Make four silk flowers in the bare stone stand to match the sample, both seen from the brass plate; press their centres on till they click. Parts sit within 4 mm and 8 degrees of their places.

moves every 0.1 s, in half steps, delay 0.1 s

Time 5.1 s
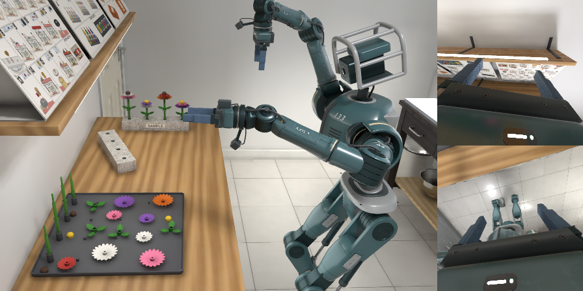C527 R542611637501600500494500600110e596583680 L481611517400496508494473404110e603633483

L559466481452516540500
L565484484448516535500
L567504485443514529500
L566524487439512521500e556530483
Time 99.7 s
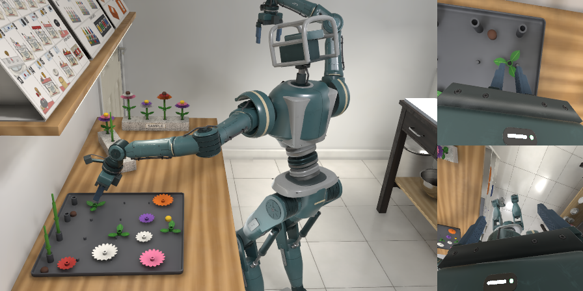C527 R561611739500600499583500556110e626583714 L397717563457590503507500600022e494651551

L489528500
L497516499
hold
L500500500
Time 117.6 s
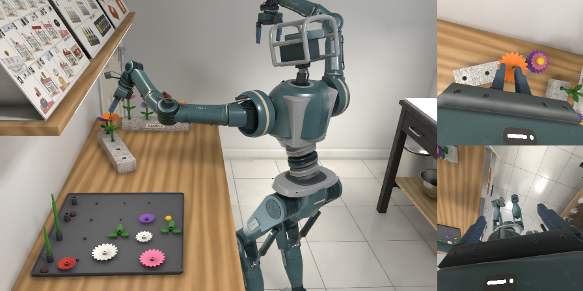C527 R561611739500600499583500556110e626583714 L389676674450586497494500600020e457653617

L514470405500492504500
L515484396500492504500
L514496394499490503500
L514502394499490503500
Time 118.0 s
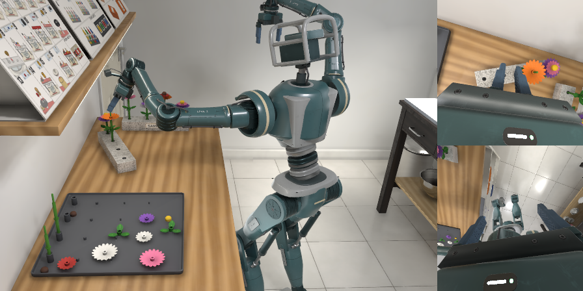C527 R561611739500600499583500556110e626583714 L392669655447585494488500599020e459652600

L514506394499492503500
L514508394500492504500
L515508396500492504500
L517508395499490503500
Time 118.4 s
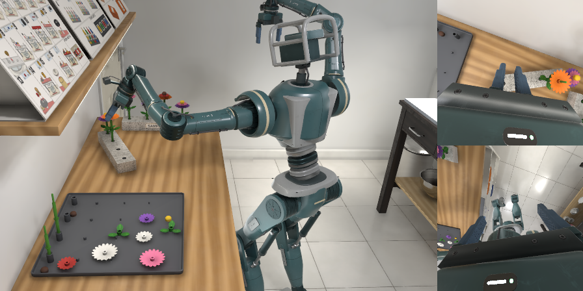C527 R561611739500600499583500556110e626583714 L395670632445583490482500598020e466651580

L515510396499490503500e552494428
L515512396499492503500e556498433
L514510394497492503500
L515510396497492503500
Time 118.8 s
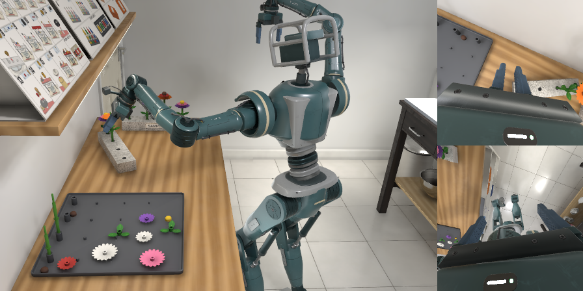C527 R561611739500600499583500556110e626583714 L398672609444581486475500597020e478650564

L516512393500492504500
L516510393500490504500
L515510396499490503500e559504460
Re500500500 L515512396497492503500e555508466
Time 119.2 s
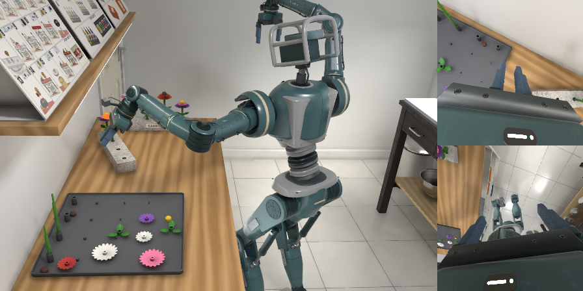C527 R561611739500600499583500556110e626583714 L401674586442579481469500595020e492648553

L513512397497492503500e555506470
L513510403499492503500
L511506424499494503500
L509506444499496503500
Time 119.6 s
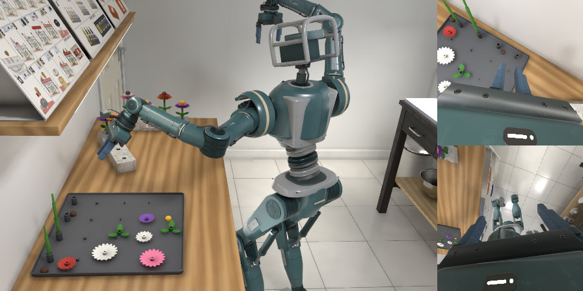C527 R561610739500600499583500556110e626583714 L403677565442578477463500593020e503649546

L504504472
hold
L500500500
hold
B499501501
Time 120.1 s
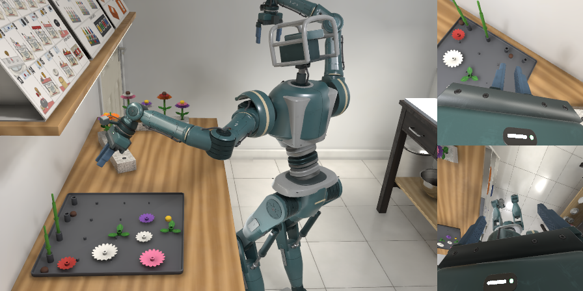C527 R561611739500600499583500556110e626583714 L404678557441577476462500592020e507649545

B492505507
B479513517
B466520527
B458525533
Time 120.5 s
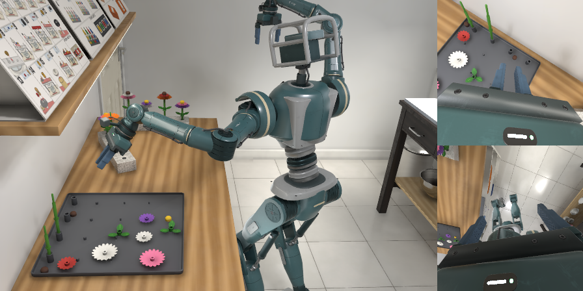C527 R559611736500600498581501558110e625583711 L406677549442577474460501591020e509649538

B457525534
B465521528
B477514519
hold
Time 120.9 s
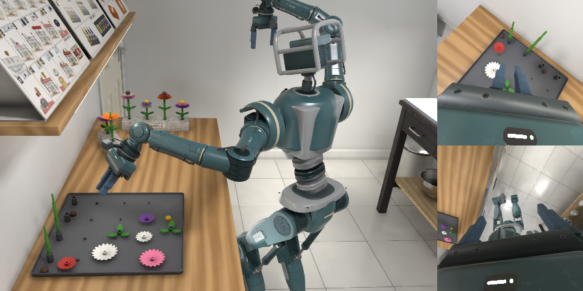C527 R552610710500600499576500565110e619583694 L418678511444577469451500587020e520649511

hold
hold
hold
L500502496500498500500
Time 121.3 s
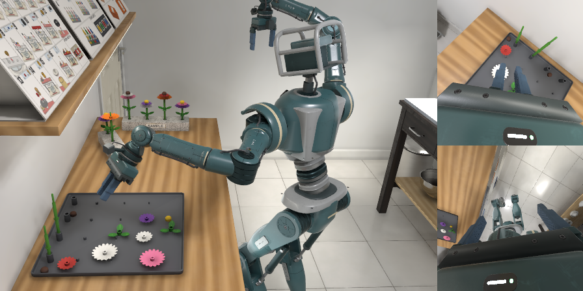C527 R551611709500600499575500566110e619583692 L419677508445577468450500587020e522649508

hold
hold
hold
L500500500
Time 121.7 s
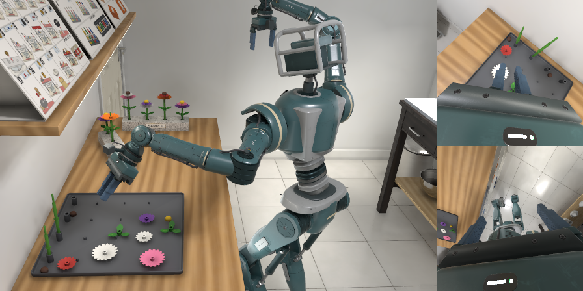C527 R551611708500600499575500566110e619583692 L419678507445577467449500586020e522649508

hold
L497504499
L490520491499498503500
L477540481499496503500
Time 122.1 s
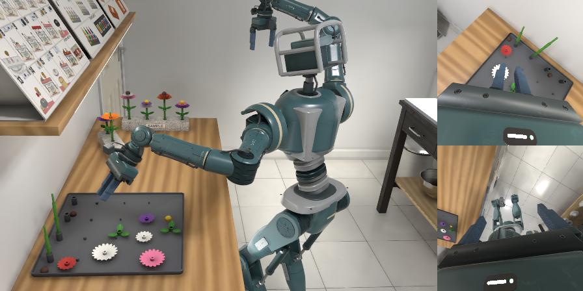C527 R551611708500600499575500566110e619583692 L419678507445577468449500586020e522649508

L465560474497494503500
L458574468496492506500
L455580465497490508500
L455582465496490506500e458520513
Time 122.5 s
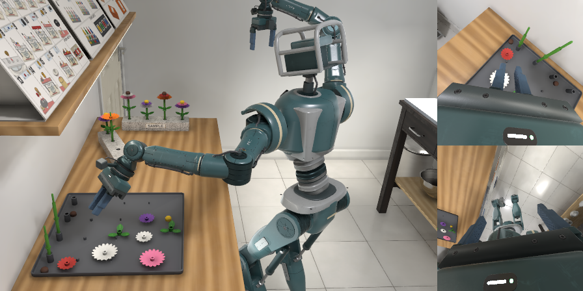C527 R551611708500600499575500566110e619583692 L412690502444575464446500584020e517651509

Re497502499 L456582467496492506500e453522518
L458574468496492506500
L468556475496494506500
L478538483497496503500
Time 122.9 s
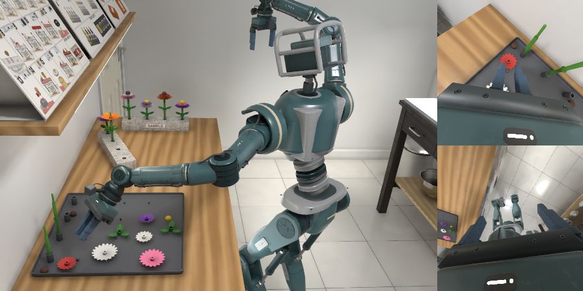C527 R551611708500600499575500566110e619583692 L402707495444571458440500580020e508654513

L491516493
hold
L502500499
hold
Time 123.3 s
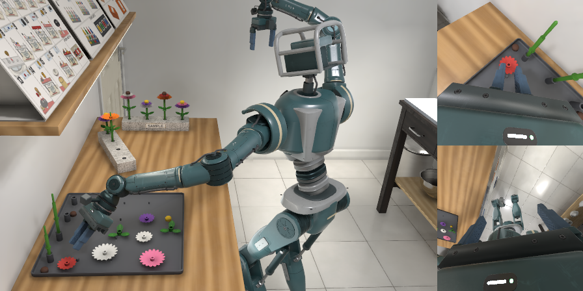C527 R551611708500600499575500566110e619583692 L399712492444570456439500579020e504655515

hold
hold
L498502501
hold
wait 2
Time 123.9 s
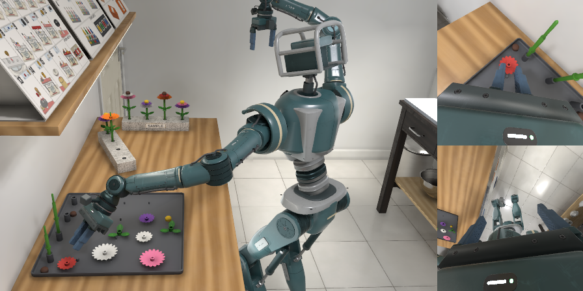C527 R551611708500600499575500566110e619583692 L399712492444570456439500579020e504655515

L491514493
L480528484
L472538479
L472542479
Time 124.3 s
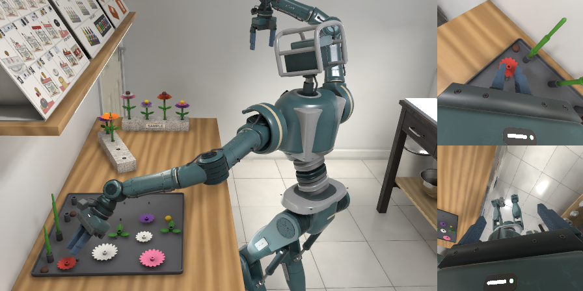C527 R551611708500600499575500566110e619583692 L397716490444570456439500579020e501656517

L481536486
L493526494
L499514498500498500500
hold
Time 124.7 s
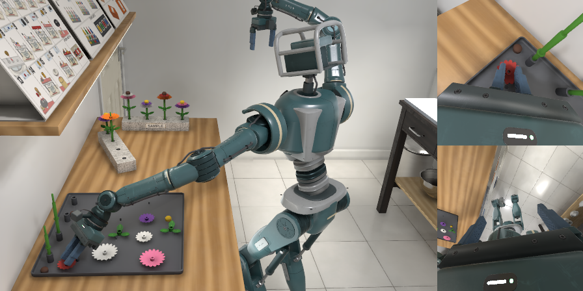C527 R551611708500600499575500566110e619583692 L393723488444570456438500579020e494657521

L500502500500500500500
hold
L500502500500500500480
hold
hold
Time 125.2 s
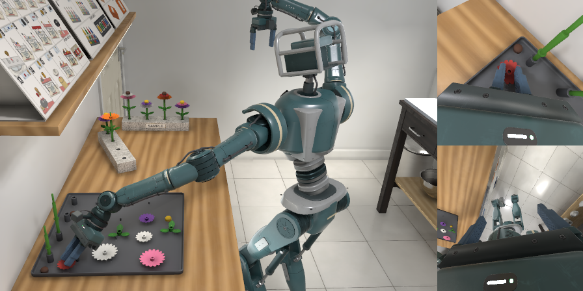C527 R551611708500600499575500566110e619583692 L393723488444570456438500579016e493657522

hold
hold
hold
L500490500
L500474500
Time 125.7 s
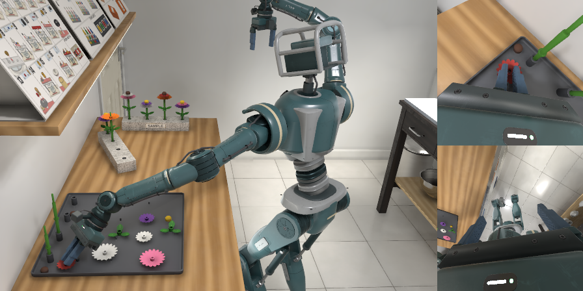C527 R551611708500600499575500566110e619583692 L393723488444570456438500579012e493657522

L501464508500502500500
L506464524500506500500
L508468551500510500500e533498480
L514470579500516500500e540500477
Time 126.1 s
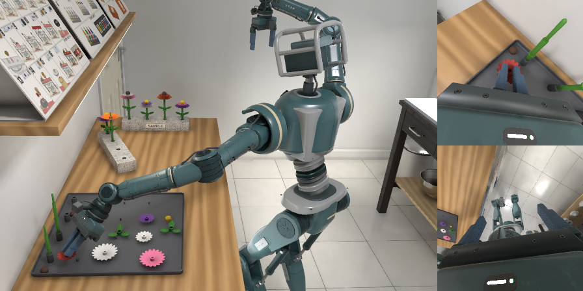C527 R551611708500600499575500566110e619583692 L394716491443570457441500580012e497656519

L515470598500520500500e533500480
L514472605500522500500
L508474607500522500500
L505476609500522500500
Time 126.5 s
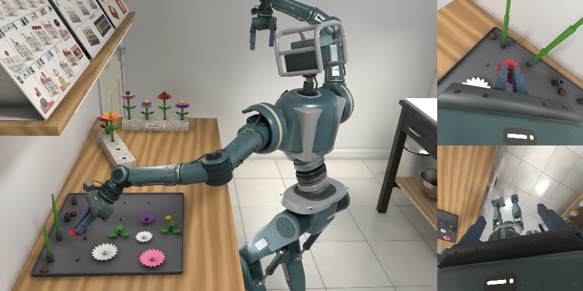C527 R551611708500600499575500566110e619583692 L397710512437569466453500588012e504655515

L502476608502522499500
L502476608502522499500
L502476608500522500500e488502507
L499476607500522500500e482504510
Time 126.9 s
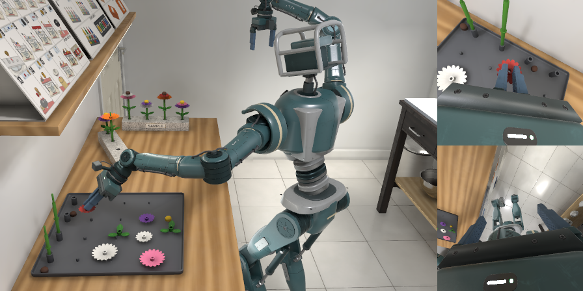C527 R551611708500600499575500566110e619583692 L398704535432570477468500595012e503654515

L498476609500524500500e476504515
L499476607500522500500
L500474608500522500500
L499476607502522499500
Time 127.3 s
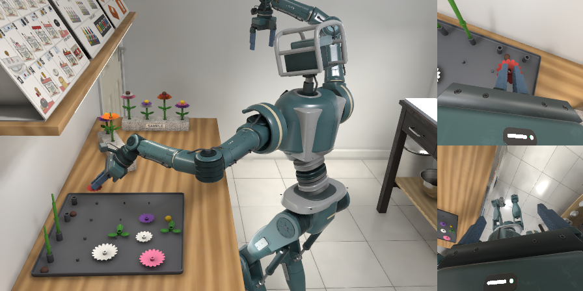C527 R551611708500600499575500566110e619583692 L398699558429569488484500599012e498655518

L498474609502522499500
L498476607500522500500
L498474609500522500500
L499476607500522500500
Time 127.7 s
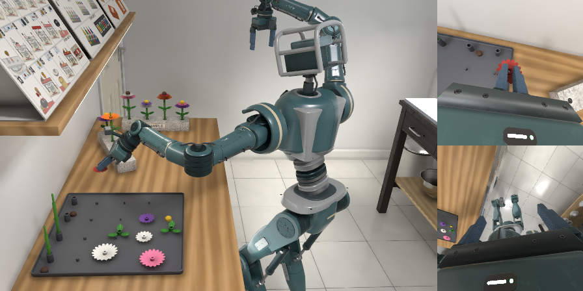C527 R551611708500600499575500566110e619583692 L398693582428570500500500600012e490654524

L499474607500522500500
L498474607500522500500
L498474607500522500500
L498476607500522500500
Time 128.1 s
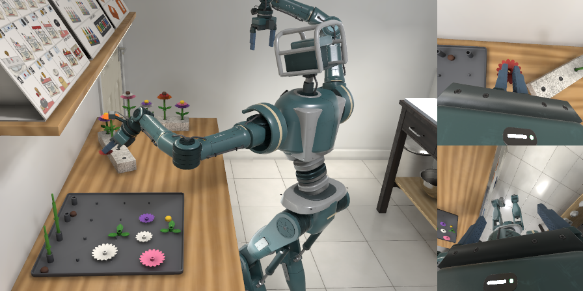C527 R551611708500600499575500566110e619583692 L398688605429570512517500599012e480653534

L498474609501524502500
L498474607503522501500e465488562
L499474607502522499500e467484566
L499474607500522500500e469484570
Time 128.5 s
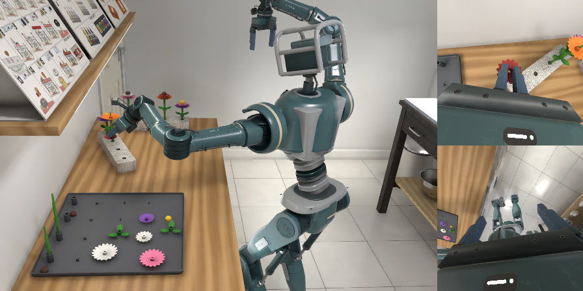C527 R551610708500600499575500566110e619583692 L398682628432570524533500595012e472652547

L499476607500522500500
L498474609501522502500
L499476607501522502500
L500478602500522500500
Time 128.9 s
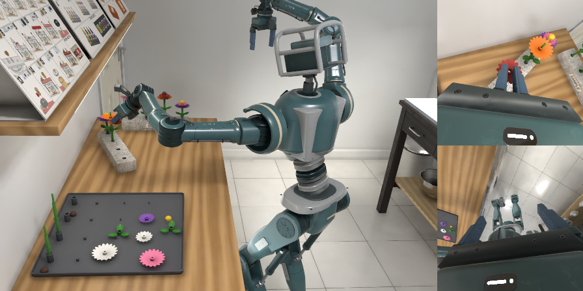C527 R551611708500600499575500566110e619583692 L398677651437570534548500588012e466649563

L499482591500520500500
L500486572500514500500
L500492541501508502500
L498496516501504502500
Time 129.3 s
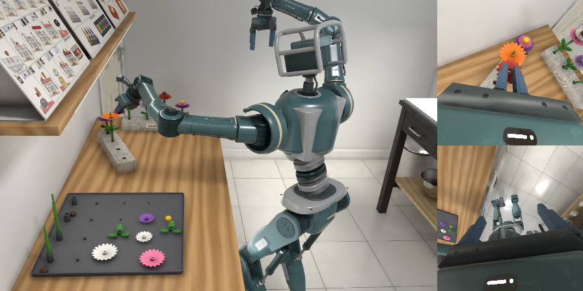C527 R551611708500600499575500566110e619583692 L398673669442570542558500581012e463647578

L499500503
hold
hold
L484500509500494500500
L469500520500490500500
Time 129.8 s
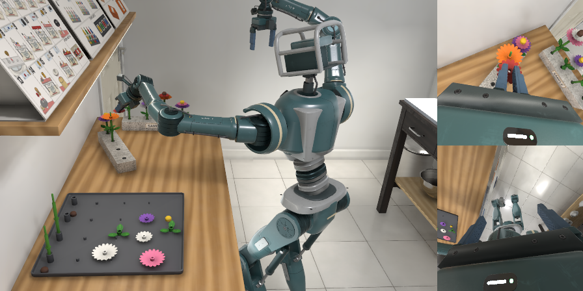C527 R551611708500600499575500566110e619583692 L398673670442569543559500580012e463647579

L460500530500486500500
L457500531500484500500
L461502527500486500500
L471506519500488500500
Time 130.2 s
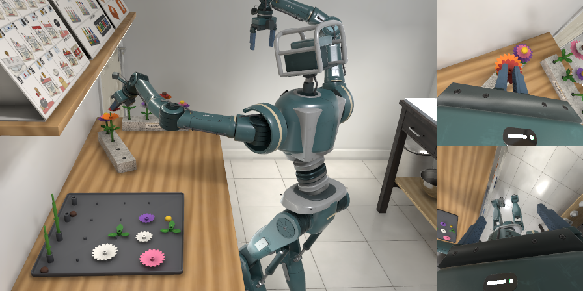C527 R551611708500600499575500566110e619583692 L390673675439570537551500586012e464646592

L483512511
L493516505
L498518501
L499520498
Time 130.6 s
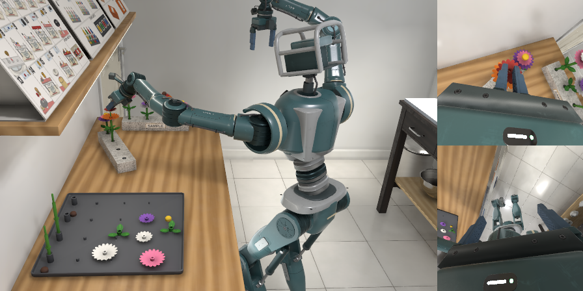C527 R551611708500600499575500566110e619583692 L386676678437570533547500588012e465647599

L501526497
L500528500
L500518500
hold
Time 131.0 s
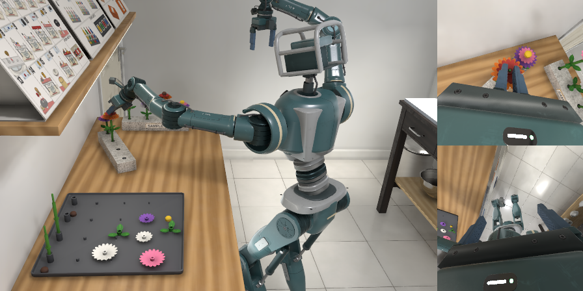C527 R551611708500600499575500566110e619583692 L386681678437570534547500588012e464649598

hold
hold
L500502500500500500510
L500502500500500500508
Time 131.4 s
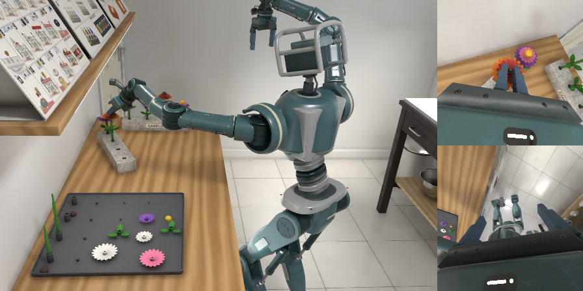C527 R551611708500600499575500566110e619583692 L386681678437570534547500588012e464649598

hold
hold
L500502500
L504488498
L507472491500498500500
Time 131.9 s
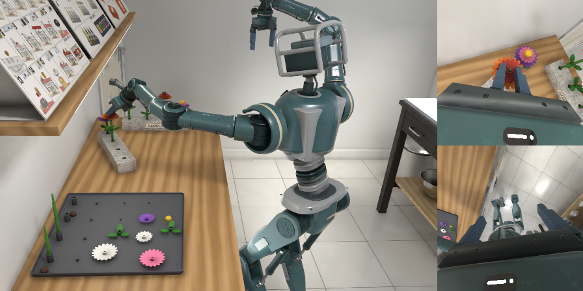C527 R551611708500600499575500566110e619583692 L386681678437570534547500588019e464649598

L506462469500492500500e495476474
L505466444500486500500
L501474419500480500500
L497488401500474500503
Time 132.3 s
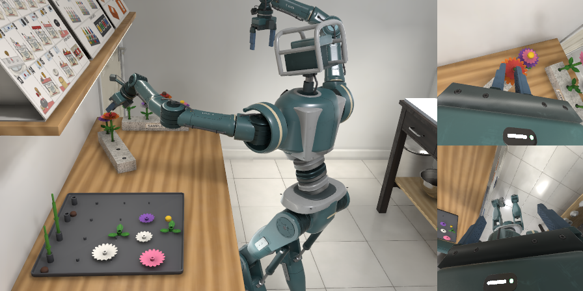C527 R551611708500600499575500566110e619582692 L388675672435570530542500591020e463645591

L496504393500470500500
L496520393500468500500
L496530393499470498500
L497536395499470498500
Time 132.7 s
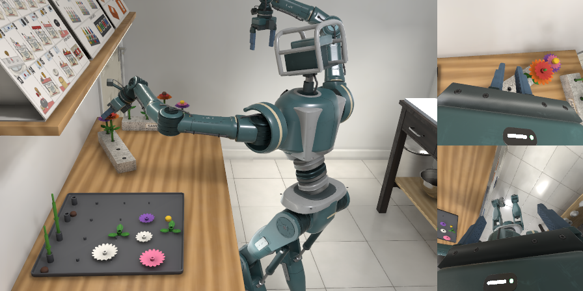C527 R551611708500600499575500566110e619583692 L387675650430569516522500598023e463646576

L498540397500470500500
L498542397500470500503
L498540397500470500500
L498542397500470500500
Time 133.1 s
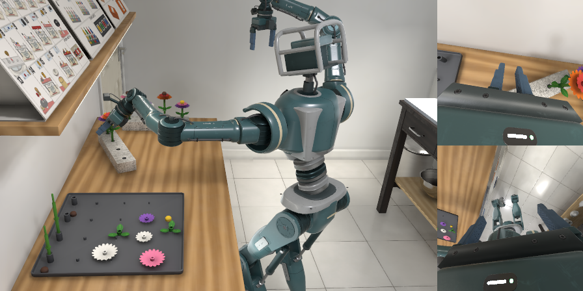C527 R551611708500600499575500566110e619583692 L386683627428570500500500600026e466649563

L498542399499472498500
L498542397499472498500
L498542397500470500500
L497540399500470500500
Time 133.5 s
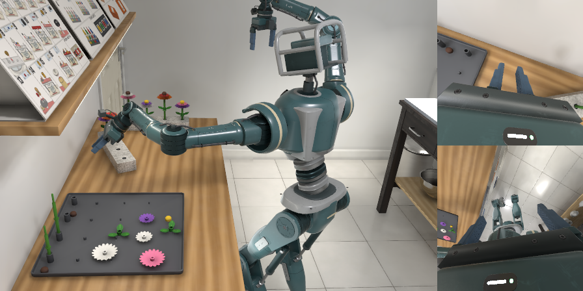C527 R551611708500600499575500566110e619583692 L386692605430570485478500598026e469652553

L498540397500470500500
L498542399500472500500
L498542397500472500500
L498540399500470500500
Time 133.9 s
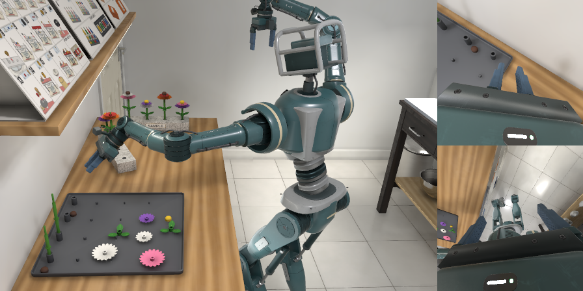C527 R551611708500600499575500566110e619583692 L385701583435570470457499591026e473654545

L498540399500470500500
L499540405500472500500
L498530423500478500500
L499520446497484499500
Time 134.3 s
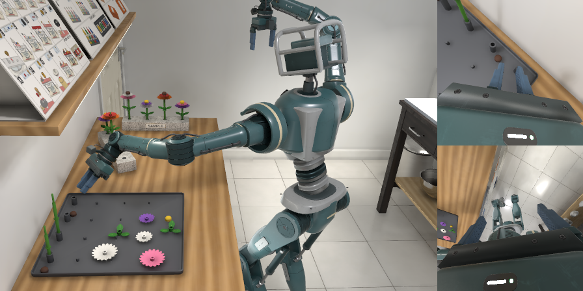C527 R551611708500600499575500566110e619583692 L384710561443570457439499579026e475655542

L500510474
L501504493500498500500
hold
L500500500
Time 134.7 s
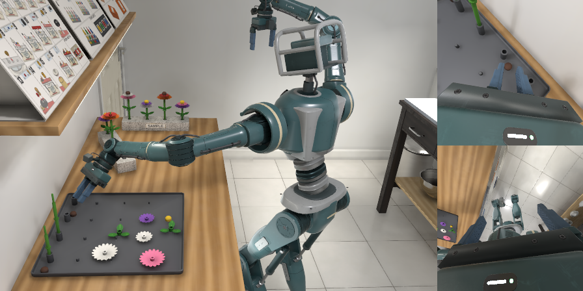C527 R551611708500600499575500566110e619583692 L384713554447570452433500575026e475655541

L497502499
L490510491
L482520484
L479528481
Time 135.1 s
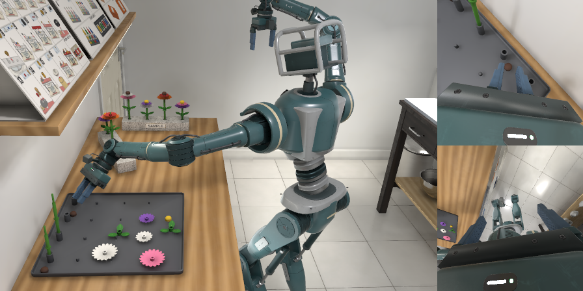C527 R551611708500600499575500566110e619583692 L383714553447570452433500575026e475655542

L480530483
L489528489
L496526495
L499524498
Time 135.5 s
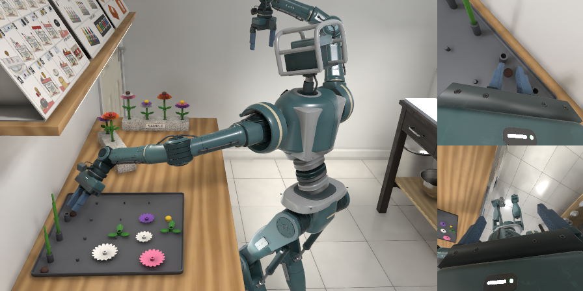C527 R551611708500600499575500566110e619583692 L379720550447570452433500575026e473657545

L499522498
L500512500
L500504500
hold
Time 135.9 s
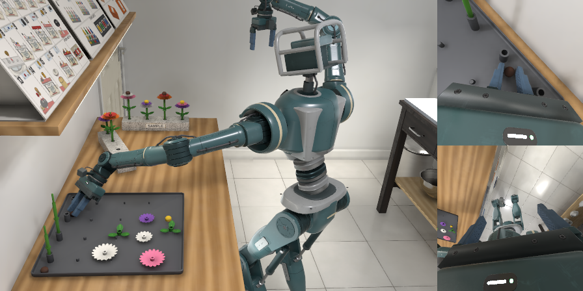C527 R551611708500600499575500566110e619583692 L379725549447570452433500575026e472658546

L500500500500500500474
hold
hold
hold
L500496500
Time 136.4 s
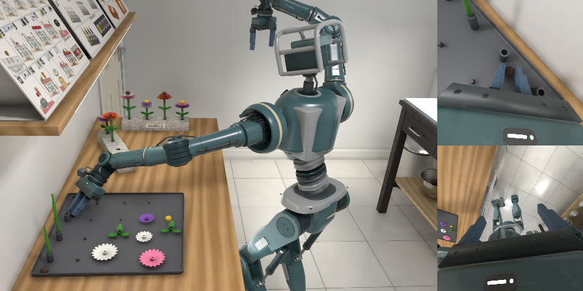C527 R551611708500600499575500566110e619583692 L379725550447570452433500575021e472658546

L500482500
L499466503500502500500
L502460514500504500500
L503462533500510500500
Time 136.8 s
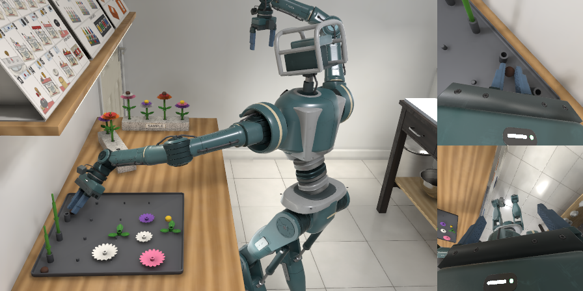C527 R551611708500600499575500566110e619583692 L379721550446570453434500575021e473657545

L506462560500518500500
L508462581500524500500
L509462594500528500500
L509464598500528500500
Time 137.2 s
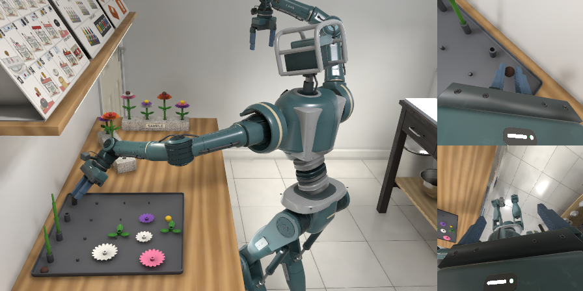C527 R551611708500600499575500566110e619583692 L381712562441570460443500582021e474656543

L509464598500528500500
L509464598500528500500
L508464596500530500500
L511464597500530500500
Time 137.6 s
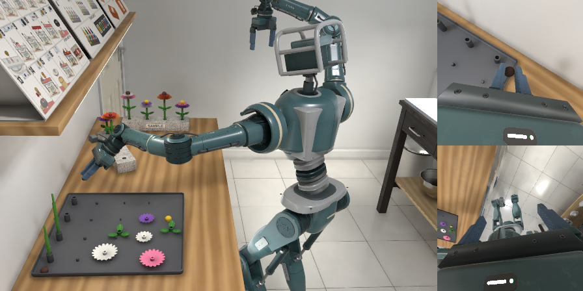C527 R551611708500600499575500566110e619583692 L383704583434570473462500593021e473655545

L512464599500530500500
L511464597500528500500e484490529
L509464598500528500500e483488531
L509464598502530499500
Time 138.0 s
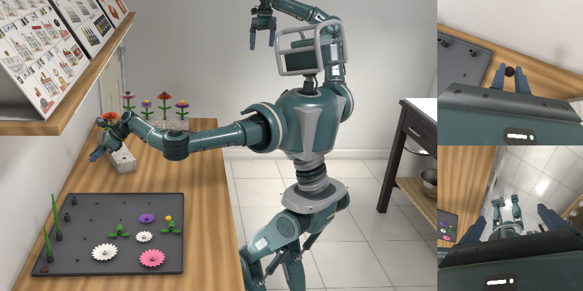C527 R551611708500600499575500566110e619582692 L385696604429570488483500599021e470654550

L510464596500530500500
L511464597500528500500
L510464600500528500500
L510464600500530500500
